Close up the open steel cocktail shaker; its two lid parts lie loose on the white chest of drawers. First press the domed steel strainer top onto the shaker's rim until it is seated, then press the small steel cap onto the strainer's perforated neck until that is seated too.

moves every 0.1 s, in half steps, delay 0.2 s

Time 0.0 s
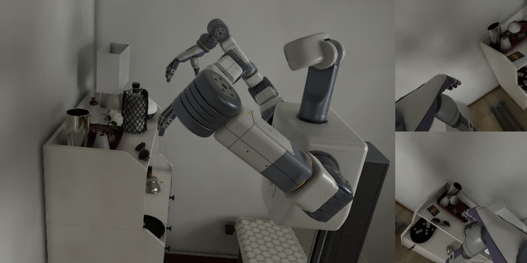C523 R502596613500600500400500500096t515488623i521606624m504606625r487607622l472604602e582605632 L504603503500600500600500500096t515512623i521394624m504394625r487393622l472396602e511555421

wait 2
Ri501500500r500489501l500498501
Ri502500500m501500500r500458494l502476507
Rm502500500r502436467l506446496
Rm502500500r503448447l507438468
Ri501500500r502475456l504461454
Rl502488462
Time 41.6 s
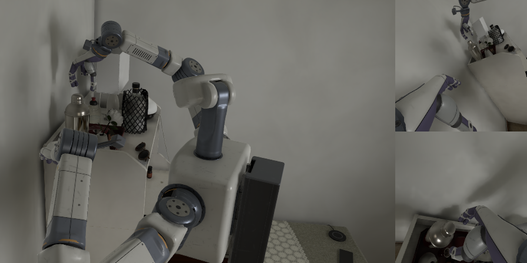C523 R414605596500600500409500542063t515508624i524586626m506586625r490540566l479539559e506591615 L433626470488595530552532421096t515512623i521394624m504394625r487393622l472396602e463631366

R567488525
R555488521
R548490517
R539492515
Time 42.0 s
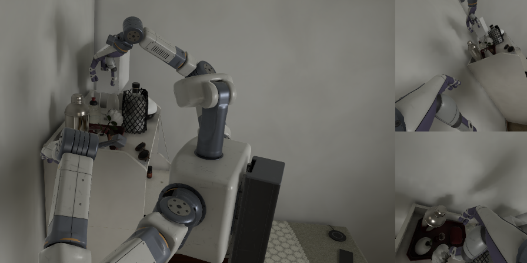C523 R430601602500600500409499542063t515508624i524586626m506586625r490540566l479539559e518594621 L434626470488595530552532421096t515512623i521394624m504394625r487393622l472396602e463631366

R531494512
R521496509
hold
hold
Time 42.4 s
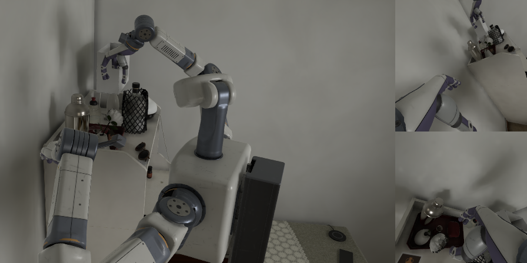C523 R439599605500600500409500542063t515508624i524586626m506586625r490540566l479539559e525596623 L433626470488595530552532421096t515512623i521394624m504394625r487393622l472396602e463631366

R498500499
hold
hold
hold
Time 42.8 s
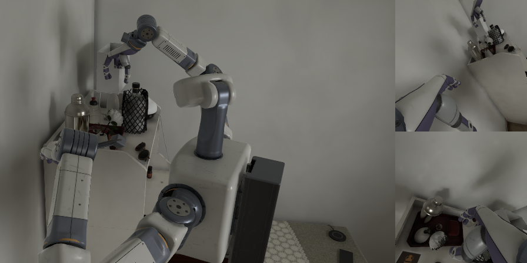C523 R440599606500600500409500542063t515508624i524586626m506586625r490540566l479539559e526596624 L433626470488595530552532421096t515512623i521394624m504394625r487393622l472396602e463631366

hold
hold
hold
hold
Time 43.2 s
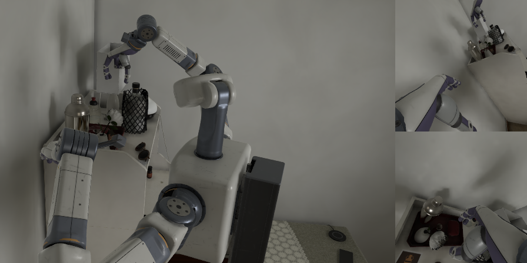C523 R440599606500600500409500542063t515508624i524586626m506586625r490540566l479539559e526596624 L433626470488595530552532421096t515512623i521394624m504394625r487393622l472396602e463631366

hold
hold
hold
hold
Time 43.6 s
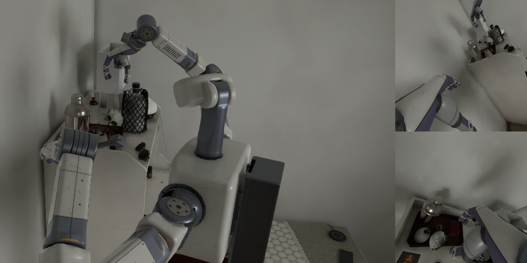C523 R440599606500600500409500542063t515508624i524586626m506586625r490540566l479539559e526596624 L433626470488595530552532421096t515512623i521394624m504394625r487393622l472396602e463631366

hold
hold
hold
hold
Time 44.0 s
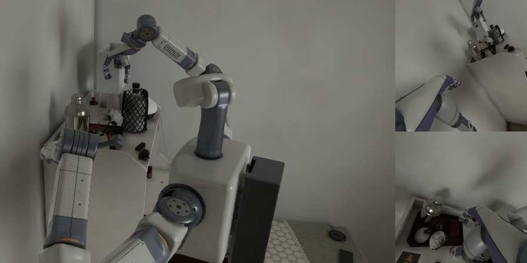C523 R440599606500600500409500542063t515508624i524586626m506586625r490540566l479539559e526596624 L433626470488595530552532421096t515512623i521394624m504394625r487393622l472396602e463631366

done
